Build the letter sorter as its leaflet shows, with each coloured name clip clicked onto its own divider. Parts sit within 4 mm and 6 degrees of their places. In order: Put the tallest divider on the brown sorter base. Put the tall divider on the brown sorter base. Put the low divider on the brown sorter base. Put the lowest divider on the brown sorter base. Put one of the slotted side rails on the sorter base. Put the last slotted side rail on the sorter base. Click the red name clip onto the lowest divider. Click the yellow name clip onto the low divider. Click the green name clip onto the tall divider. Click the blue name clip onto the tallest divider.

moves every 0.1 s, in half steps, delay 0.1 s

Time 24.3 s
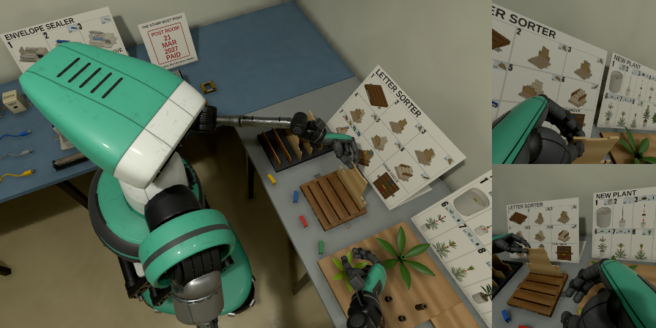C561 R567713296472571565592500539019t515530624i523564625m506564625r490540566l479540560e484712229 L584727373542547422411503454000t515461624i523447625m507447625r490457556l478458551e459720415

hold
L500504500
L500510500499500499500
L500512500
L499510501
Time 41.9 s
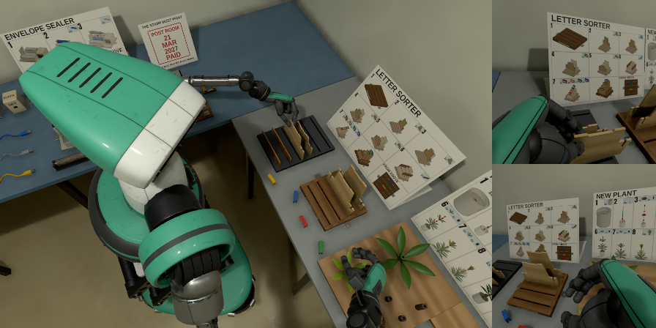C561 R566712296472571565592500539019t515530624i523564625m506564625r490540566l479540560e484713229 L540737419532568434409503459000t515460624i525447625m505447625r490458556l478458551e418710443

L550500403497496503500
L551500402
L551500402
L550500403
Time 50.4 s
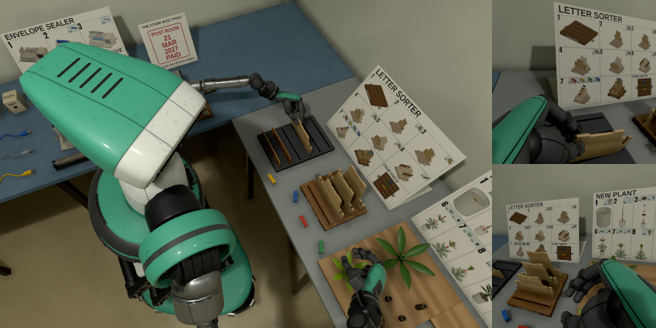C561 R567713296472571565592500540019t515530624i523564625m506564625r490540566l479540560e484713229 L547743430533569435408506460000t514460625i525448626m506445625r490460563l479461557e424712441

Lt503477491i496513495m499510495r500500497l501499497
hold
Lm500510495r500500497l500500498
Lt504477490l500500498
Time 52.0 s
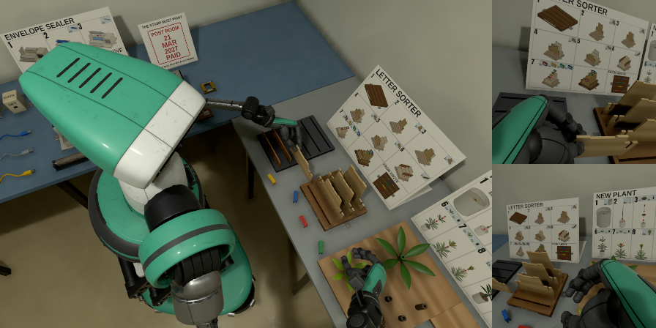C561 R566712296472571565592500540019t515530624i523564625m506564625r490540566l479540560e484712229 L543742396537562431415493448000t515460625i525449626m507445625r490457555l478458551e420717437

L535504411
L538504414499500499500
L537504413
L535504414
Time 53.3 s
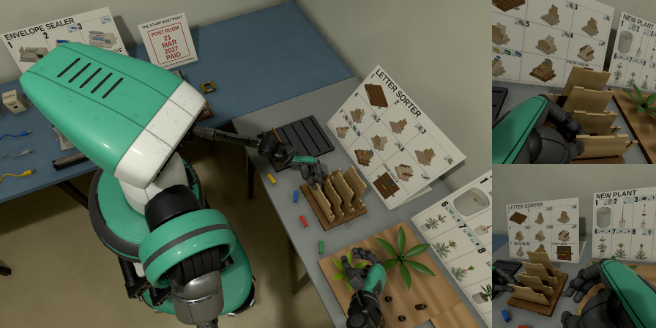C561 R566713296472571565592500540019t515530624i523564625m506564625r490540566l479540560e484713229 L556744361537560429414493449000t515460625i525448626m507445625r490457555l478458550e439731414

L500504500500498503500
L499506501
L499506501
L500510500
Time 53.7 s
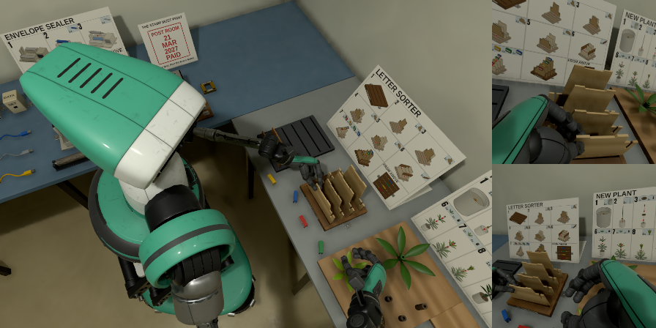C561 R567713296472571565592500540019t515530624i523564625m506564625r490540566l479540560e484713229 L556745361537561430415492448000t515460625i525448626m507445625r490457555l478458550e439731413

L500510500
L500506503
L498502504
L499502501504500502500
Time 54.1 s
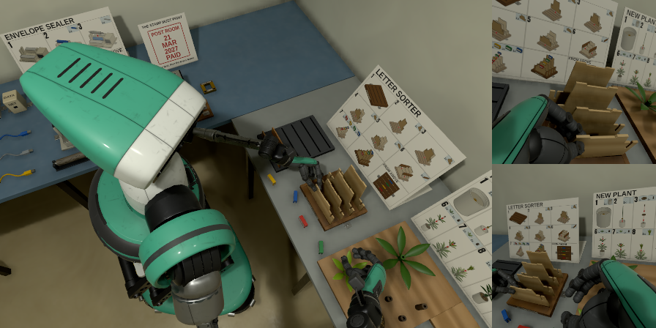C561 R567713296472571565592500539019t515530624i523564625m506564625r490540566l479540560e484713229 L556746362537561430415492448000t515460625i525448626m507445625r490457555l478458550e439731413

L502504496508500503500
L502506493
L502506496
hold
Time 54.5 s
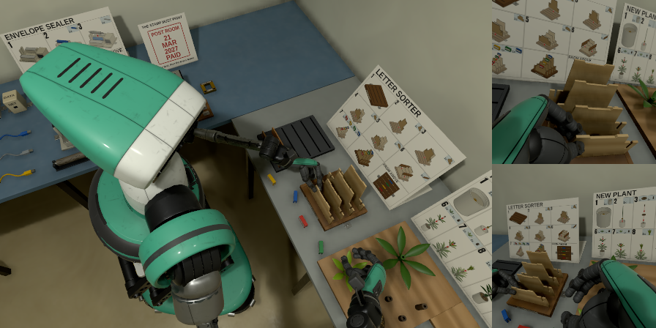C561 R567713295472571565592500539019t515530624i523564625m506564625r490540566l479540560e484713229 L557748361536564432415492448000t515460625i525448626m507445625r490457555l478458550e440731413

hold
L500500500
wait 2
Lt503488496i498507498m499505498
Lt499500500i500501500m500501500
Lt500501500i500499500m500499500
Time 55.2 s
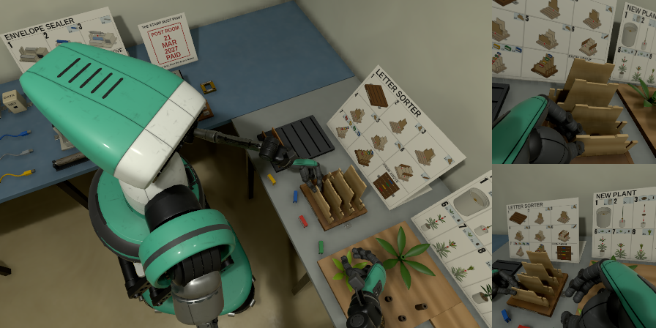C561 R566713296472571565592500540019t515530624i523564625m506564625r490540566l479540560e484713229 L557748361536564432415492448000t515461625i525448626m507445625r490457555l478458550e440731412

Lt500501500i500498500m500498500
Lt501501499i501494501m500497499
Lt501501499i500495500m500497500
Lt501505499i500488499m500495500r500502504l500501503
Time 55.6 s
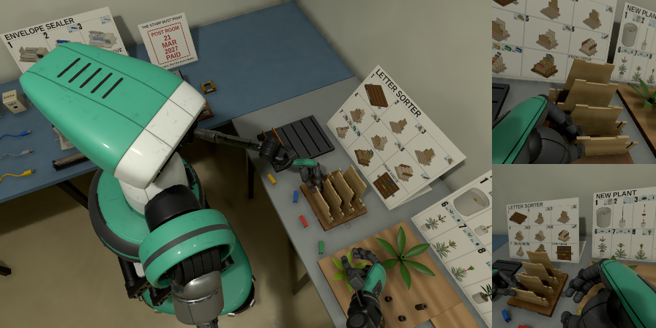C561 R566713296472571565592500539019t515530624i523564625m506564625r490540566l479540560e484713229 L557748361536564432415492448003t514464625i525448626m507443625r490457555l478458550e440731412

Li500487499m500497500
Lt500503500i500490499m500498500r500502507l501502506
Li500499499r500500504l501501503
L495490510r500500504
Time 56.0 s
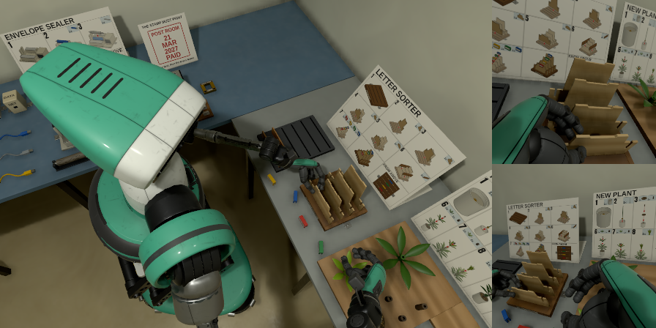C561 R567713296472571565592500539019t515530624i523564625m506564625r490540566l479540560e484713229 L557748361536564432415492448015t515468624i524436626m507439625r490459560l478460554e440731412

L486476526t500499500r500500502l500500502
L475466541504500502500t500502500i499498500m499497500r500500502
L468466548511502503500r500500502
L465474548520504507500l500500502e486476548
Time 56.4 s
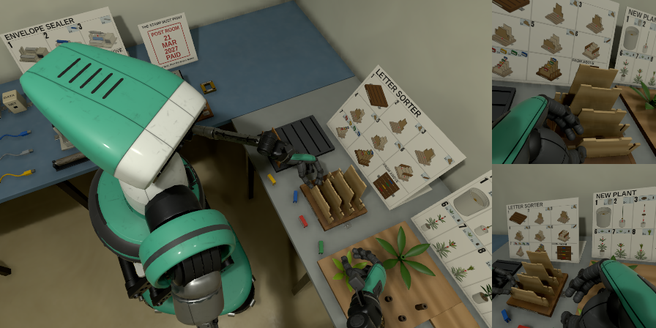C561 R567713295472571565592500540019t515530624i523564625m506564625r490540566l479540560e484713229 L554744365536565433415492448015t515468624i524439625m507438625r490459564l478460557e438730416

L464488546529504511500r500501501e492472545
L461498541535506514500r500501501l501500501e497474538
L461502538538506514500e497478532
L461504538536506513500e499478531
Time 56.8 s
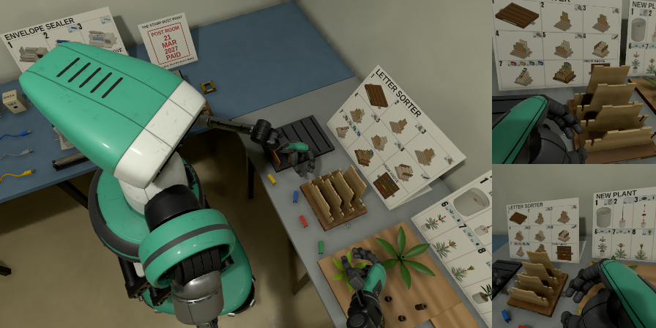C561 R567713296472571565592500540019t515530624i523564625m506564625r490540566l479540560e484712229 L545742376528580447414497449019t515470624i523436625m506436625r490460566l479460559e435724426

L463504539536506513500
L461504538538506514500
L461502538538506514500
L461504538538506514500
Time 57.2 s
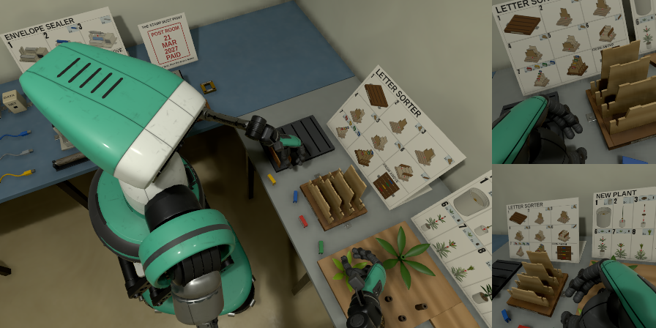C561 R566713296472571565592500539019t515530624i523564625m506564625r490540566l479540560e484713229 L537743385519593469412502452019t515470624i523436625m506436625r490460566l479460559e434720431

L461504538536506513500
L463504536536506513500
L463506536536506513500
L466506531533506513500
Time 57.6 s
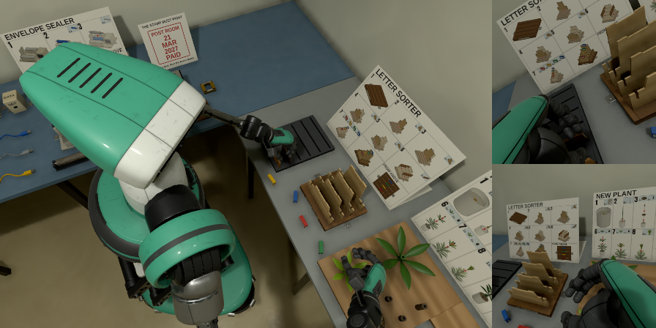C561 R566713296472571565592500540019t515530624i523564625m506564625r490540566l479540560e484713229 L530745392511599490410505456019t515470624i523436625m506436625r490460566l479460559e433718434

L472504528526504511500
L481502518518502508500
hold
hold
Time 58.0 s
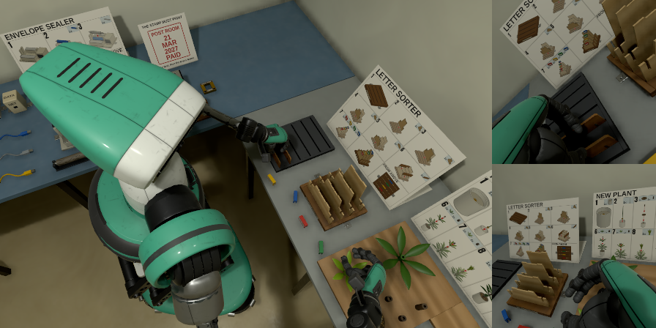C561 R566713296472571565592500540019t515530624i523564625m506564625r490540566l479540560e484713229 L524746399503600509409507460019t515470624i523436625m506436625r490460566l479460559e433716436

L500500500
hold
L500504500
L499522501
L499540501501500501500
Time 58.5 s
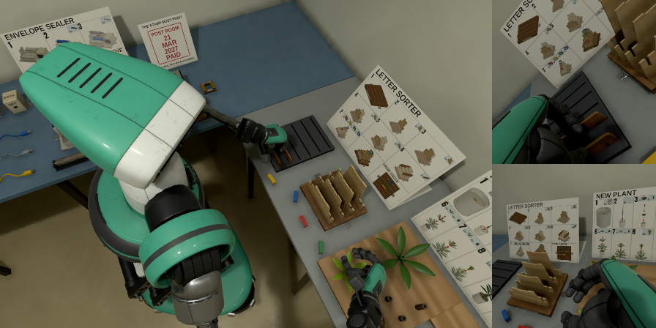C561 R567713296472571565592500540019t515530624i523564625m506564625r490540566l479540560e484713229 L524746399503600509409507460019t515470624i523436625m506436625r490460566l479460559e433716436

L499550501e489504499
L499548499501500499500
L500532500
hold
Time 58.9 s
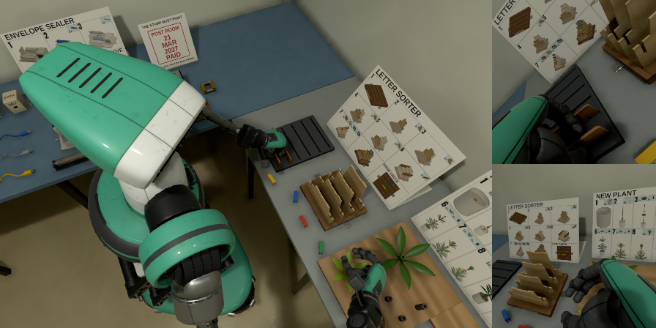C561 R567713296472571565592500540019t515530624i523564625m506564625r490540566l479540560e484712229 L524756399503599510409507460019t515470624i523436625m506436625r490460566l479460559e431717436

hold
Lt500498500i500502500m500502500
Lt500495500i500504500m500504500
hold
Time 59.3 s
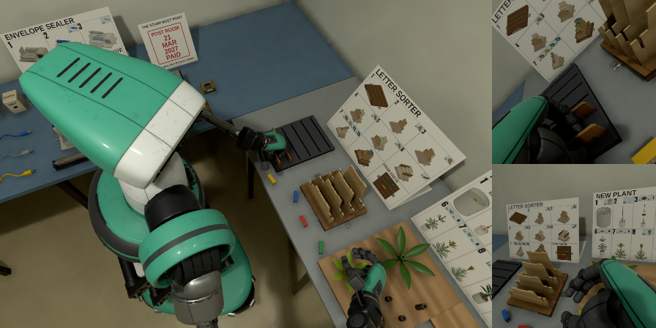C561 R567713296472571565592500539019t515530624i523564625m506564625r490540566l479540560e484712229 L524756399503599510409507460015t515468624i523438625m506438625r490460566l479460559e431717435

Lt500496500i500504500m500504500
Lt500496500i500504500m500504500
Lt500496500i500504500m500504500
Lt500496500i500504500m500504500
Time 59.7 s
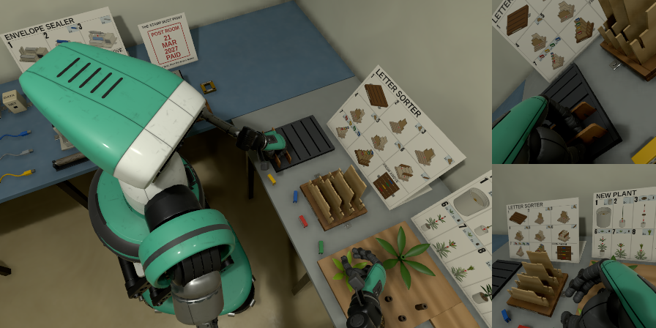C561 R566713296472571565592500539019t515530624i523564625m506564625r490540566l479540560e484712229 L524756399503599510409507460006t515464624i523442625m506442625r490460566l479460559e431717435

Lt500496500i500505500m500504500
Li500505500m500504500
Lt500499500i500501500m501500500
Lt501491496i499503498m500503498r500500499
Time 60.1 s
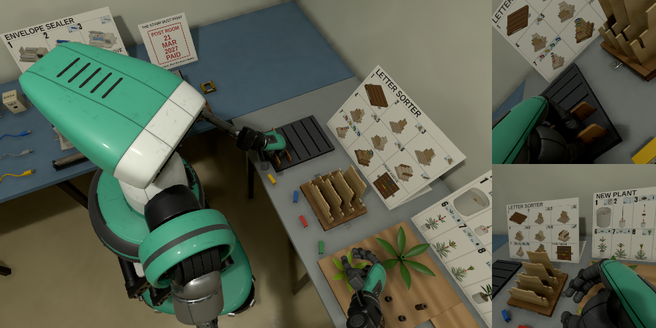C561 R566713296472571565592500539019t515530624i523564625m506564625r490540566l479540560e484712229 L524756399503599510409507460001t515462625i524446626m506446626r490460566l479460559e431717436

Lt502482493i498506497m500506496r500500497l500500497
L499498501t502478491i498510496m499509495
L500484500t502480492i498510496r500500497
L500472500m499509495r500500497l501499498
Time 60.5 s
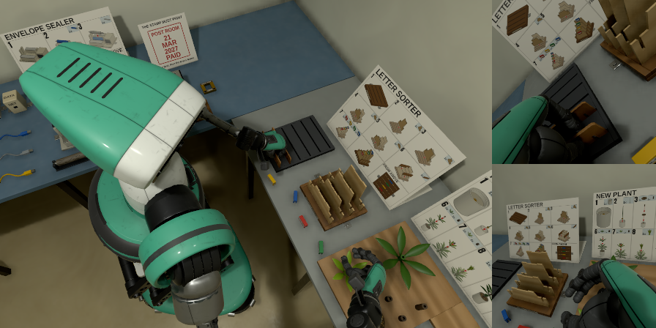C561 R567713296472571565592500539019t515530624i523564625m506564625r490540566l479540560e484712229 L524756399503599510409507460000t515459624i523446625m506445625r490460563l479460557e430717436

L500464500l501499498
L500466500r500500497l501499498
L500478500r500500497l500500498
hold
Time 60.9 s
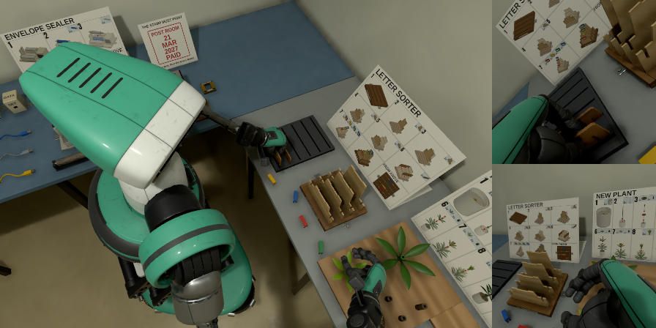C561 R567713296472571565592500540019t515530624i523564625m506564625r490540566l479540560e484712229 L524750399504599510409507460000t515460624i523446625m506446625r490460560l479459554e432716436

Lr500499497l500500498
hold
hold
L508472490500508500500r500499499l500499499
L517442480500518500500
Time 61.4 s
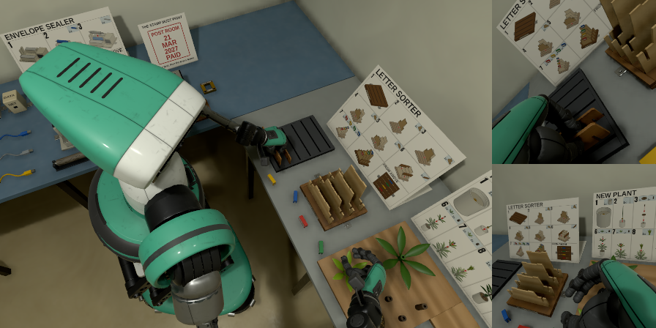C561 R566713296472571565592500540019t515530624i523564625m506564625r490540566l479540560e484712229 L524749399503599510408507460000t515460624i523446625m506446625r490459557l479459552e432716436

L527412467500526500500
L532402460500528500500r499498499e559474503
L535398455500532500500
L538406452500536500500
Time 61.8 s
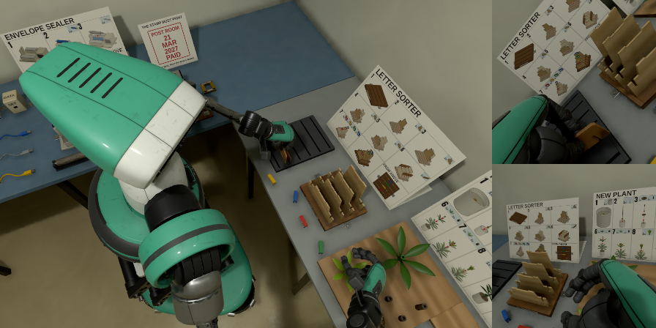C561 R567713296472571565592500539019t515530624i523564625m506564625r490540566l479540560e484713229 L530730391506599510402508480000t515460624i523446625m506446625r490457556l478458551e443711437

L541426450499540501500
L541448447500540500500
L541470447499540499500
L541486447499540499500
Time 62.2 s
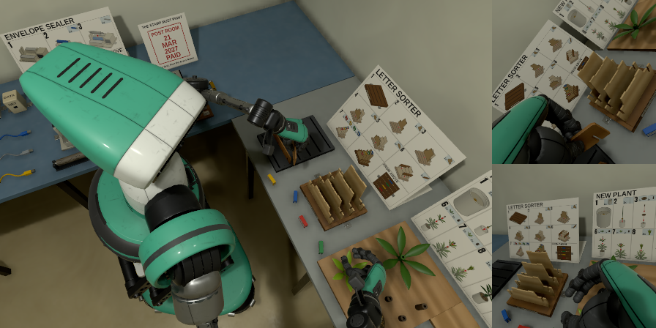C561 R567713296472571565592500539019t515530624i523564625m506564625r490540566l479540560e484713229 L537718382507599509400507504000t515460624i523446625m506446625r490457556l478458551e453708434

L542494448499540499500
L544496447499540499500
L544496447499542499500
L542498445499542499500
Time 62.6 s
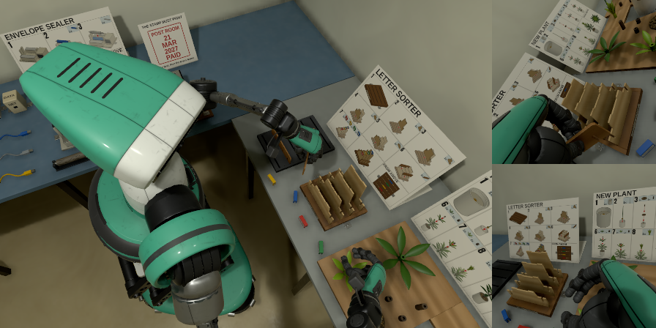C561 R567713296472571565592500539019t515530624i523564625m506564625r490540566l479540560e484713229 L547717370510599505407507535000t515460624i523446625m506446625r490457556l478458551e462705429

L542498445499540499500
L542498445499540499500
L542496448499540499500
L542498448499540499500
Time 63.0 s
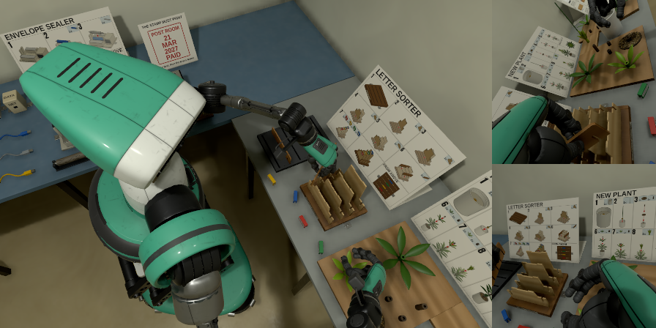C561 R567713296472571565592500539019t515530624i523564625m506564625r490540566l479540560e484713229 L554716360511599503418508557000t515460624i523446625m506446625r490457556l478458551e469703424

L541498447499540499500
L542498445499540499500
L542496445499540499500
L544500447499540499500
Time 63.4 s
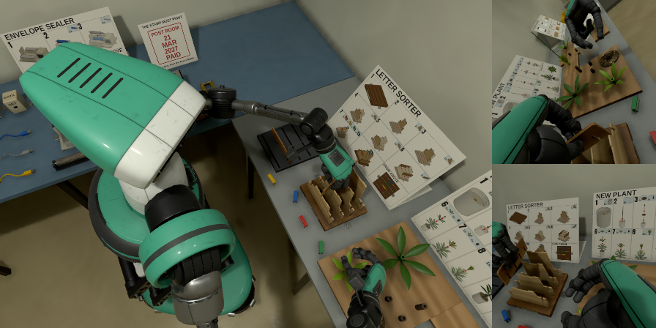C561 R567713296472571565592500539019t515530624i523564625m506564625r490540566l479540560e484713229 L564716347512599498440508580000t515460624i523446625m506446625r490457556l478458551e479697412

L539516448500540497500e538460447
L535540452501536499500e533458453
L524570467500522497500e520472474
L513594485499508499500e505494493
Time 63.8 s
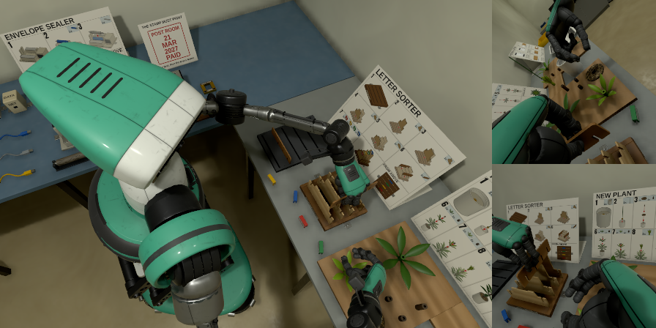C561 R567713295472571565592500539019t515530624i523564625m506564625r490540566l479540560e484712229 L571721338511599496460508591000t515460624i523446625m506446625r490457556l478458551e485691404

L504592502e497504508
L497574508e497504511
L495542507e497502511
L497516503
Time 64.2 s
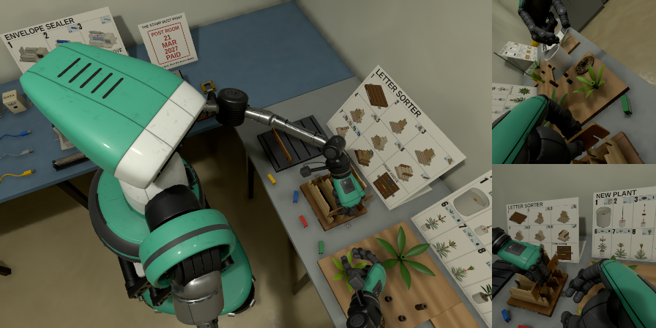C561 R567713296472571565592500539019t515530624i523564625m506564625r490540566l479540560e484713229 L571737338512599496461508592000t515460624i523446625m506446625r490457556l478458551e486690403

hold
hold
hold
L500506503
L501512504501500501500
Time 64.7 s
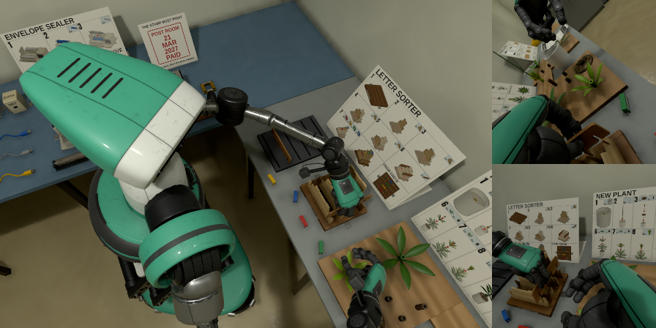C561 R567713296472571565592500539019t515530624i523564625m506564625r490540566l479540560e484713229 L571738338512599496461509592000t515460624i523446625m506446625r490457556l478458551e485690404

L501510504e503494497
hold
hold
hold
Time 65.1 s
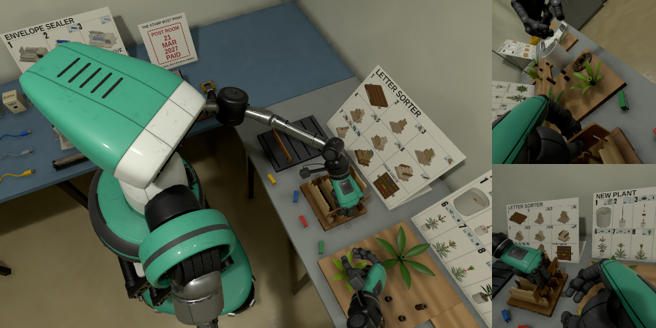C561 R567713296472571565592500540019t515530624i523564625m506564625r490540566l479540560e484712229 L572740339511599496461508592000t515460624i523446625m506446625r490457556l478458551e486689403

L500504500
L500510500e500498500
L500516500e501496499
L500518500e501498499
L500522500e500506497
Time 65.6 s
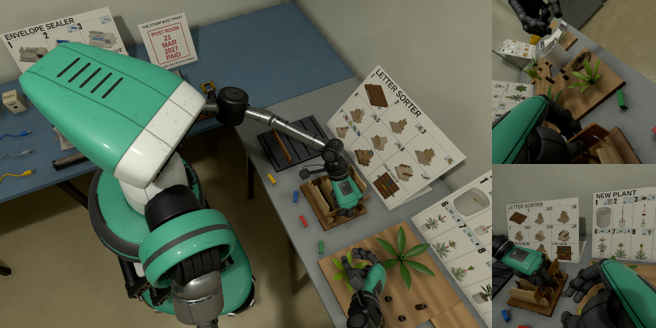C561 R567713296472571565592500539019t515530624i523564625m506564625r490540566l479540560e484712229 L572742339511599496461508592000t515460624i523446625m506446625r490457556l478458551e486689403

L499524499e499510496
L500522500
L500516500
L500514500
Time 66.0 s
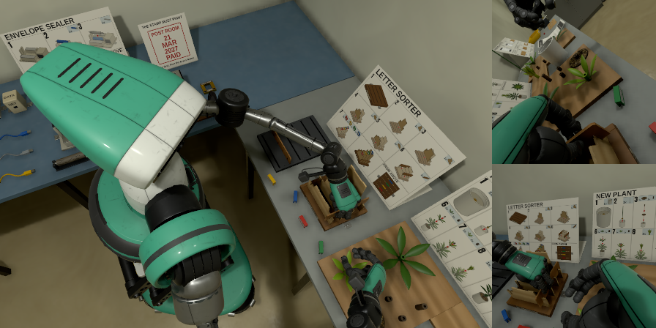C561 R567713296472571565592500539019t515530624i523564625m506564625r490540566l479540560e484713229 L572747339511599496461508592000t515460624i523446625m506446625r490457556l478458551e486691402

L499514499
hold
hold
hold
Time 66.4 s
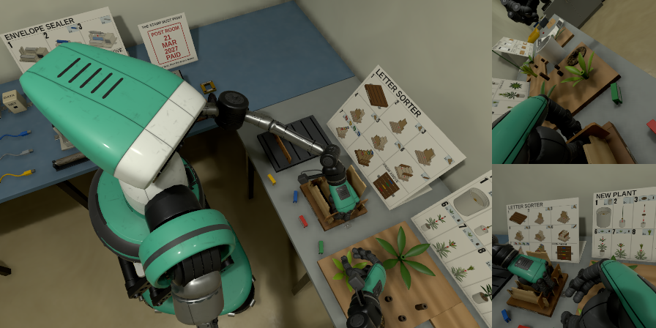C561 R567713296472571565592500539019t515530624i523564625m506564625r490540566l479540560e484713229 L572749339511599496461508592000t515460624i523446625m506446624r490457556l478458551e486692401

hold
L499508501
L499516501
L500520500500502500500
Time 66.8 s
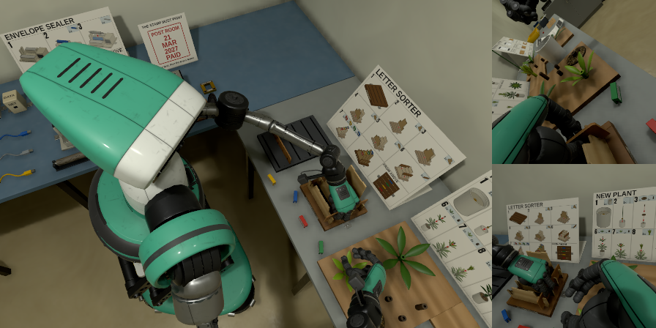C561 R567713296472571565592500539019t515530624i523564625m506564625r490540566l479540560e484713229 L572750339511599496461508592000t515460624i523446625m506446624r490457556l478458551e485692401

L500516500
L500510500
hold
hold
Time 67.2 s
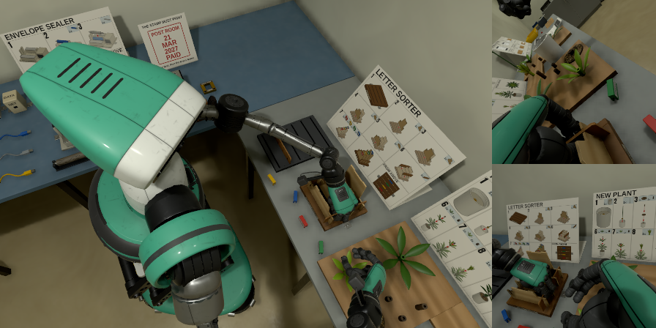C561 R566713296472571565592500539019t515530624i523564625m506564625r490540566l479540560e484713229 L572753339511599496462508592000t515460624i523446625m506446624r490457556l478458551e485694400

hold
Lt502490497i499505498m499504498
Lt500501500i500501500m500501500
Li500499500m500499500
Lt500501500i500498500m500498500
Lt500501500i500497500m500497500
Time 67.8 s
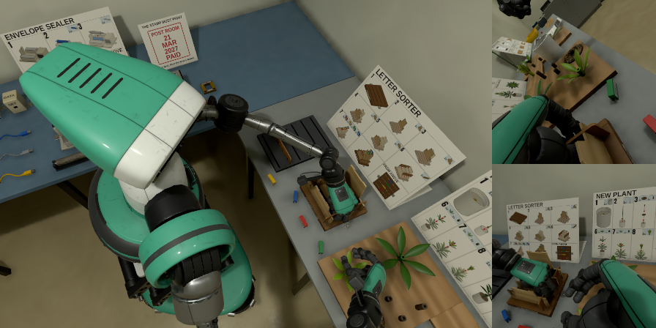C561 R566713296472571565592500539019t515530624i523564625m506564625r490540566l479540560e484713229 L572753339511599496462508592003t515462624i524444625m506444625r490457556l478458551e485694400

Lt500502500i500497500m500497500
Lt500505500i500495500m500495500r500502504l500502502
Lt500505500m500497500r500501503l501502503
Lr500502507l501502505
